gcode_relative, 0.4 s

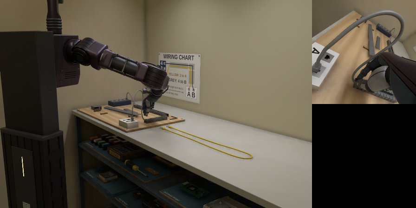R 415 -242 915, -12 8 -99, 58 81 0, 0, tips 13 34 104, 18 45 105, 5 37 62, -8 34 55, -18 33 50. Base. Camera -934 -1081 1287, 85 49 -20, 50 -87 0

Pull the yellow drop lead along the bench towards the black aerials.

G91 G1 X4.6 Y-50.3 Z27.5 A0.8 B1.5 C-7.8 S0.0
